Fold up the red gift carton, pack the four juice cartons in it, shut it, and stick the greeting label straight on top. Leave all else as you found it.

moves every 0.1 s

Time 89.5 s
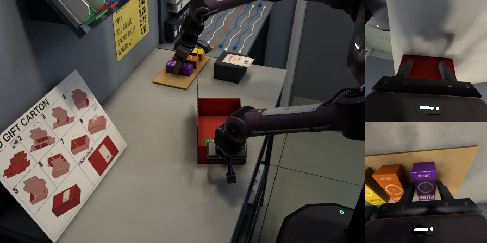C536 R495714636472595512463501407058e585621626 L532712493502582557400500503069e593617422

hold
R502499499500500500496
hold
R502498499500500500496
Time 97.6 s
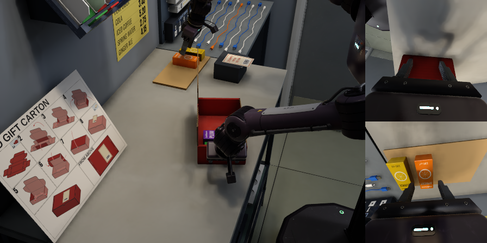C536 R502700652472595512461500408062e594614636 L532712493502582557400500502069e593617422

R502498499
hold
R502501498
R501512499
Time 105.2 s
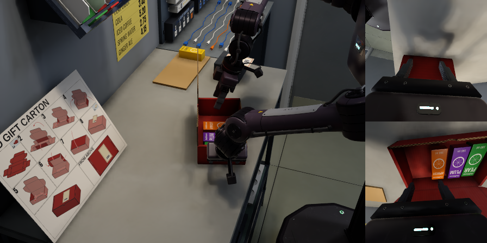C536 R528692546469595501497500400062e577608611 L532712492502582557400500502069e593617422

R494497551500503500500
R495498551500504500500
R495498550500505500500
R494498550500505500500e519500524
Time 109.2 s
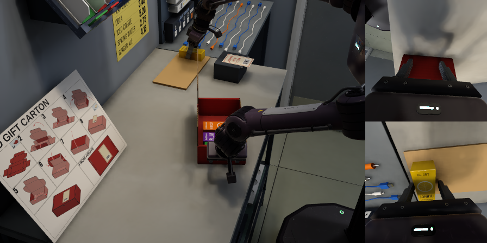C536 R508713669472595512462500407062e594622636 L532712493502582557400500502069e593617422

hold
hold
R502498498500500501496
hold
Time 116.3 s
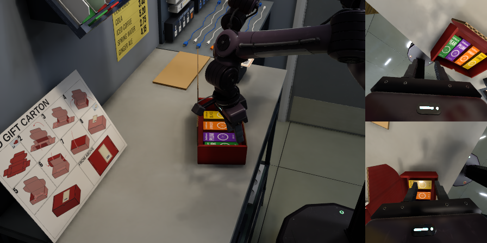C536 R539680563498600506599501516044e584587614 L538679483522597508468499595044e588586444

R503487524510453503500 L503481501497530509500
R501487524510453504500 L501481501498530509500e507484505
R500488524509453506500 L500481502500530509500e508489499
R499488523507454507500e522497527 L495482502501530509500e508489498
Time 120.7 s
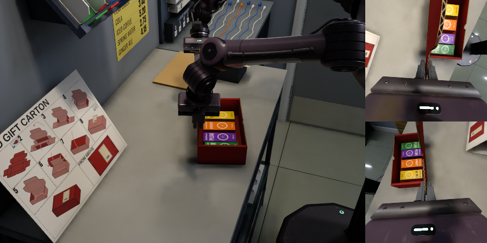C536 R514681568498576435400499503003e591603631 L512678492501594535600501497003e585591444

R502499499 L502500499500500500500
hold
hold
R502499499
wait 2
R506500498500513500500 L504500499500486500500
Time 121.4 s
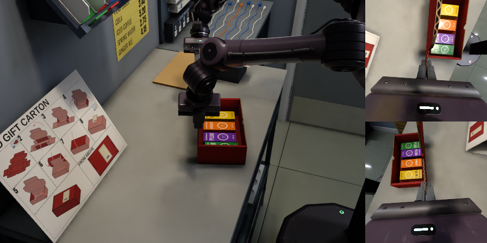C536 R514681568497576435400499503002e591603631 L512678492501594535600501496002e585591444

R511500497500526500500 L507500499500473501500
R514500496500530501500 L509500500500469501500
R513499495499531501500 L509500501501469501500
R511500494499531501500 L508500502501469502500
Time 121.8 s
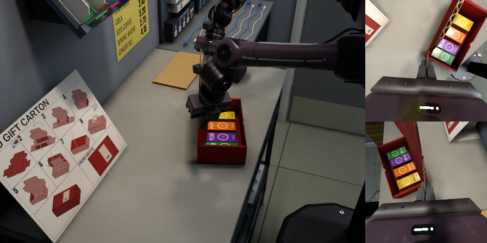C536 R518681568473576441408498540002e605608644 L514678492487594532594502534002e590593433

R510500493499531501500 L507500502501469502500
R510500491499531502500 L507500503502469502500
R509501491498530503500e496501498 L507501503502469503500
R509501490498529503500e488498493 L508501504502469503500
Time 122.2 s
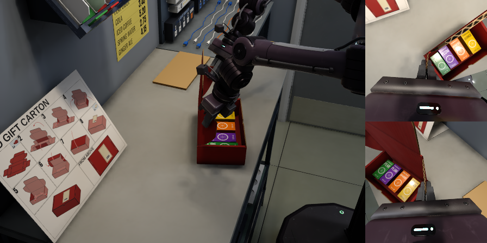C536 R522682565446574460438496578002e609611646 L517679494470592523568504573002e592595428

R508501489498530503500e476497485 L507501504502469503500
R507502489497530504500e466497478 L507501505503470504500e493500511
R506503489497529504500 L506502505503470504500
R505503490497527504500 L506502505504472504500
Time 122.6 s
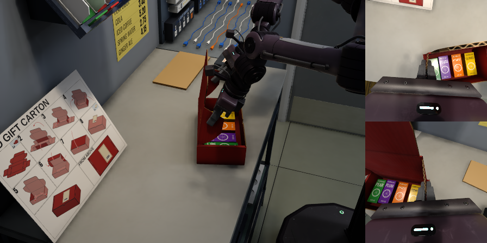C536 R526682561427568491485498599002e596609637 L521679497455589507521503598002e590596431

R504503490497525505500e456519456 L505502504504474504500
R505504492497518508500e469527465 L507503502503482507500
R507507495499507513500e488524484 L510506500502492512500
R510509497500501516500e498517497 L513508499501498516500
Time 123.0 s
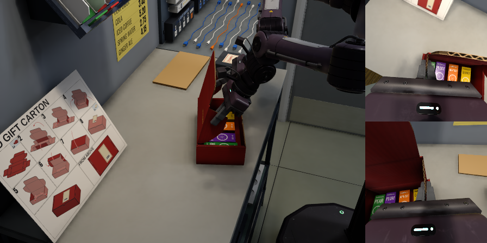C536 R528684558418557508511502599002e584618624 L523681498442581499495498600002e588598434

R511510498500500517500 L514509499500500516500
R511511498501499516500 L513509499500501516500
R510511499502498515500 L511510499499502515500
R509511500503496514500 L510510499498504515500
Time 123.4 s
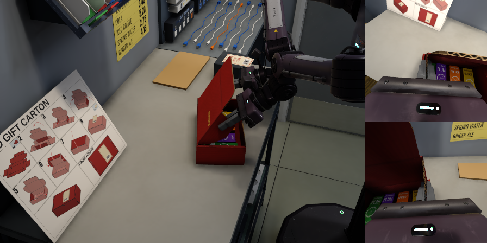C536 R532688558406532507509504600002e579616617 L528685498422562500497497600002e588602431

R506508501503496510500 L510510499497505514500e498500504
L507507499497504510500e497495507
L505504499e498497504
R500498500500500499500
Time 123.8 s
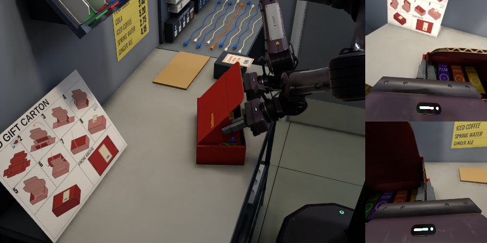C536 R533691558403523505505502600002e576615610 L530687497413550503503500600002e588601432

hold
hold
R500498499 L503503499 B499500499
R499499497500500499500 L502503497 B498499497
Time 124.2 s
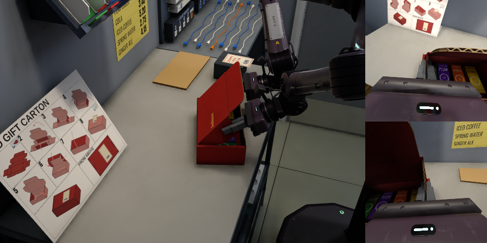C536 R533691558403522505505502600002e576615610 L530687497413550503503500600002e588601432

R498499494500499499500 L501502495500499500500 B498499495
R496499493 L501502493 B497499494
R494498490500499499500 L499502490499498499500 B495499492
R493499487500498499500 L498502487 B494498490
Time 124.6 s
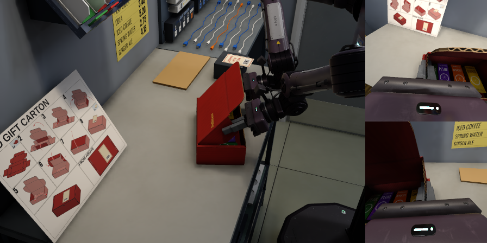C536 R532691558403523505505502600002e577614609 L530687497413550502503500600002e589600433

R492498485500497499500 L498503485500497500500 B493498488
R491499483500497499500 L497503483500497500500 B492498486
R489499481500497499500 L497502481500497500500 B491498484
R488499479500497499500 L496502479500496499500 B490498483
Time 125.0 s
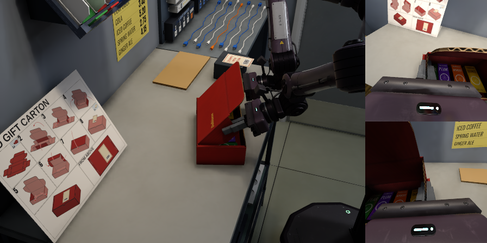C536 R532691558403522504505502600002e582610605 L530687497413549503503500600002e590598435

R487498477500496499500 L495502477500496499500 B489497481
R487499475500496499500 L495502475500496499500 B488497480
R486499475500496499500 L495502474500496499500 B488497480
R485499474500495499500 L495503474499495500500e506494494 B488497479
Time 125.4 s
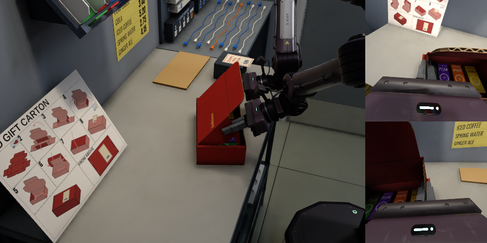C536 R532691558403523505505502600002e589606599 L531687497413549502503500600002e593595436

R484499473500495499500 L494502472500495500500 B488497478
R484499472500495499500 L494502472500495499500 B487497477
R484499472500495499500 L493502471500495499500 B487497477
R484498472501495500500 L493502471500495500500e509503484 B487497477
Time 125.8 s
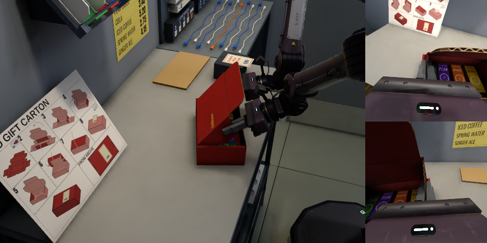C536 R532691557403523504504502600002e598601592 L531687497413550502502500600002e596593439

R484499472500495500500 L493502471500495499500e510510479 B487497477
R484499472500496500500e500500481 L493502471500495499500e511511478 B487496477
R485499473500496500500e499503488 L493502473500496499500e511512480 B487496478
R486499475500495500500e499504489 L494502474500496499500e511511481 B487497479
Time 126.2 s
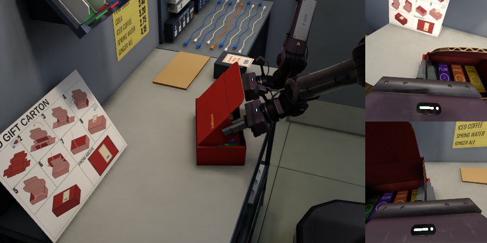C536 R532691557403523504505502600002e608601590 L531687496413549502502500600002e601596436

R486499476500495500500e499505490 L494502475500496499500e510511483 B488497479
R487499477500496500500e499506490 L495502476500496499500e509511484 B489497480
R488499478500497500500e499506490 L495502478500496499500e508509487 B490498482
R489499481500497500500e499506491 L495502480500497499500e507507489 B491498483
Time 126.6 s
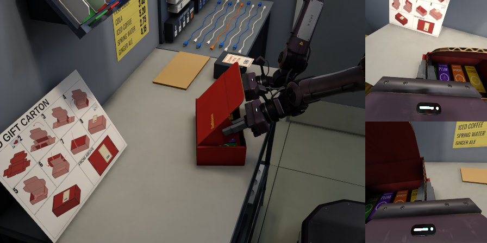C536 R532691557403523504504502600002e617603591 L531687496413549502502500600002e605600433

R490499482500497500500e499506492 L496502481500497500500e507507490 B491498485
R491499484500497500500e499506492 L496502483500497500500e505507492 B492498487
R493499486500497500500e499505493 L497502485500498499500e505505493 B493498488
R495499488 L498502488500498499500e504503495 B495498490
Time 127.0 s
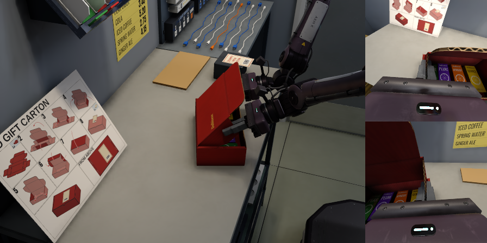C536 R531691556403523504504502600002e623605591 L531687496413549502502500600002e608602432

R496500492500498499500 L498502491e502504497 B496499492
R497499494 L499502493500499499500 B497499494
R499499496 L499502495 B497499496
R500499498500500500500
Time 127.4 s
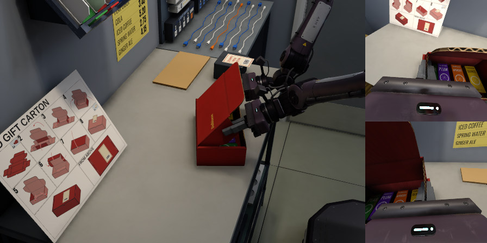C536 R532691556403523504504502600002e625606590 L531687496413550502502500600002e610603432

hold
hold
R500502501501498503500e499511510 L501500500498501500500
R500503502502496506500e499520521 L500501499497502499518e500501500
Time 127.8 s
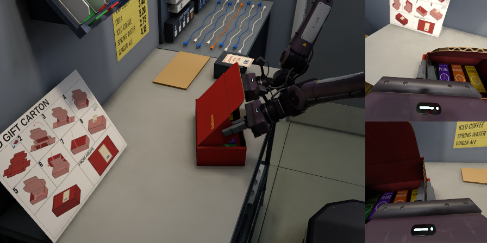C536 R531691556402522502503502600002e625607592 L531687496413549501502501600002e609603432

R501501504502498505500 L500501501498502499500
Re499509503
hold
R501501502500500501500
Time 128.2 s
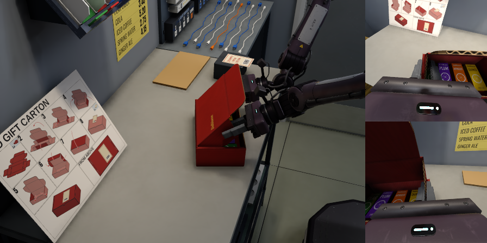C536 R531691556402518501501500600002e625611596 L530687496413549502504503600020e610603432

hold
R501500502 L504497501e503505496
L520489500e516511482
L534480498501499499533e528519471
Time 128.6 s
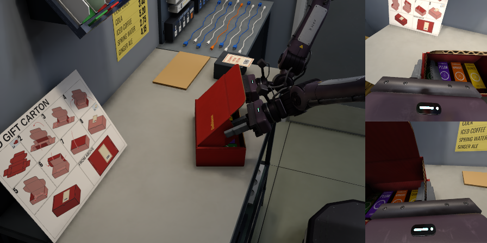C536 R531692557402517500500500600002e625610596 L534686496413550502504503600020e613606428

L528478493505494496500e524518478
L515482485508488493500e508509492
L507484483509484492500e495501504
L506482482511481490500e488494509
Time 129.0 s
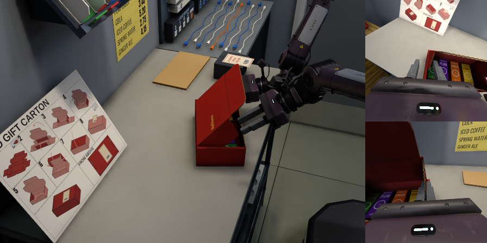C536 R531692557402517500500500600002e625611596 L542677490418557495489493599042e619611422

L507479482514477487500e485484514
L504475486515475486500e483478518
L500472494515474486500e481472524
L496471504515473486500e481463529
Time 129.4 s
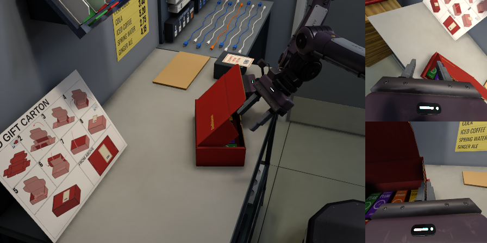C536 R531692557401517500500500600002e625611596 L543667484436575484452478585053e613602429

L493469512515474486500e484456535
L490471518515474486500e486458538
L489475522515474486500e487464541
L488484528515475486500e487470546
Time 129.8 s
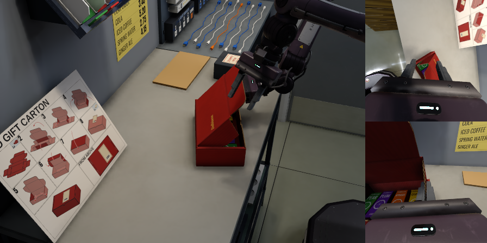C536 R531692557401517500500500600002e625610596 L539656491461590482418475552053e607584444

L487493535515475487500e486478551
L486502542515476488500e483490553
L485508545514478488500e480505552
L488513545511483490500e480516548
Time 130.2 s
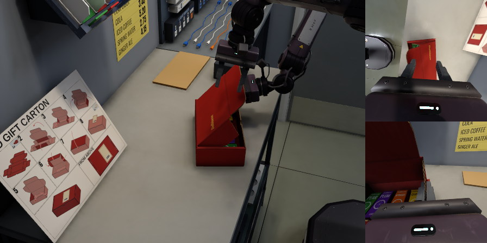C536 R531692557401517500500500600002e625610596 L532656508485599493402486514053e600579467

L493516545508488494500e484518542
L497511532505493497500
L500504513
hold
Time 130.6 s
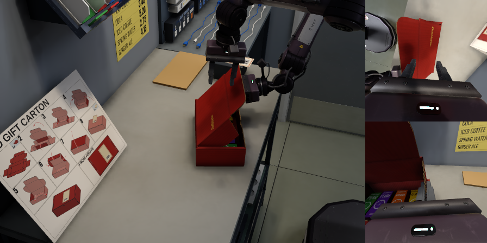C536 R531692557401517500500500600002e625610596 L529661522492600500400492501053e596584478

hold
hold
L502499501
L504501500
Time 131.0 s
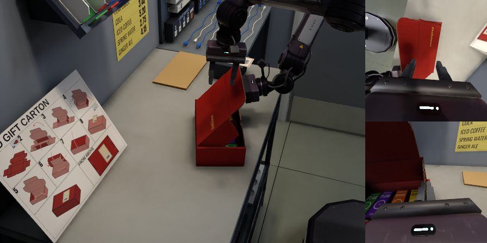C536 R531692557401517500500500600002e625610596 L529661522491600500400492501053e596584478

L511507498
L517514498
L517518499
L514521500
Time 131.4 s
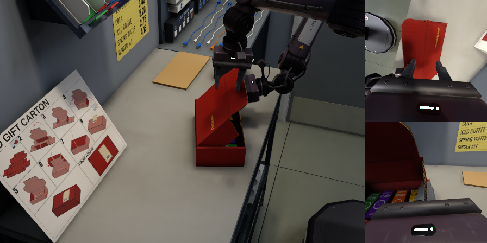C536 R531692557401516500500500600002e625611596 L535666521491600500400491501053e596585472

L513524500
L510524500500500502500
L506518500500500509500
R500497502 L502513500500500513500
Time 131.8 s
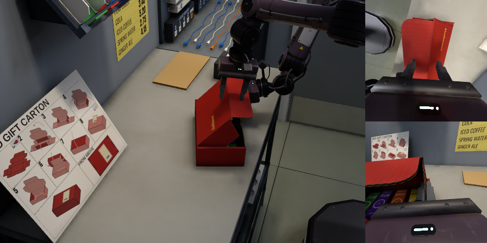C536 R532693557401516500500500600002e625611596 L538674521486599500401486501052e596589466

L499512500500500512500
L495515500
L493516500499500495500
R500497502500501500512 L493514500499500489500
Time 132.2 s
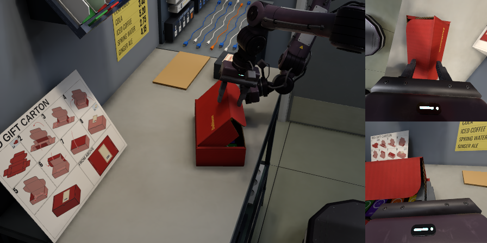C536 R531692557402518500500500600002e625611596 L536679521479598500402479501053e595591465

L496508500500500493500
hold
hold
hold
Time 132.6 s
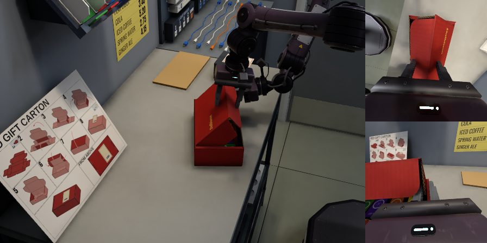C536 R531691558401517501501500600014e625611596 L535680521486599500401486501053e594592468

hold
R506500500
R518497499e502499513
R529494498e503496517 Le499499506
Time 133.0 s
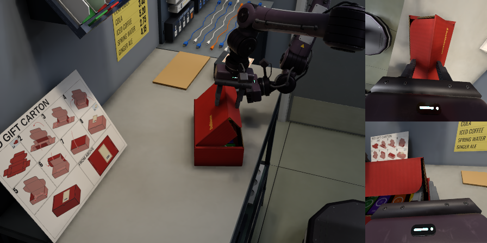C536 R535691557402517501501500600014e626610599 L535681521486599501401486501053e594592468

R533494499
R529494499
R516496499
hold
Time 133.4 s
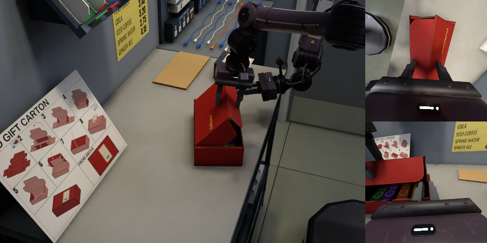C536 R546689556401517501501500600014e627607603 L535680521486599501401486501053e594591468

hold
hold
hold
hold
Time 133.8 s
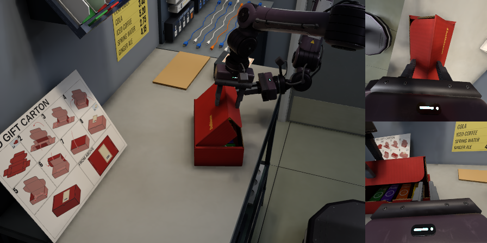C536 R546689556401517501501500600014e627607603 L535680521486599501401486501053e594592468

R502499502
R503499502
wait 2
R501499501
hold
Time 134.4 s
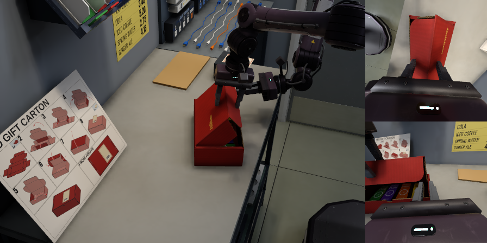C536 R546689556401517501501500600014e627607603 L535680521486599501401486501053e594592468

R499498508500500497500 L499502500499500500500
R494497522500500492500 L498506500499500499500
R491496530500500488497 L497509501500501498500
R492496526500500485500e513494536 L496510501500501497500
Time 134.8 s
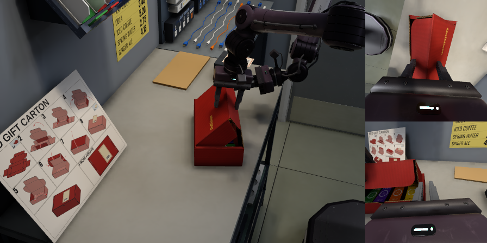C536 R544688564404528501501500600014e629602610 L534682521488599500401488501053e594593470

R493495518499500483500e514503538 L497511501500500501500
R493495514499500483500e512508531 L502513500499500509500
R494495511500500484500e508506519 L506514500500500515500
R496495509500500484500 L507515500501500516500
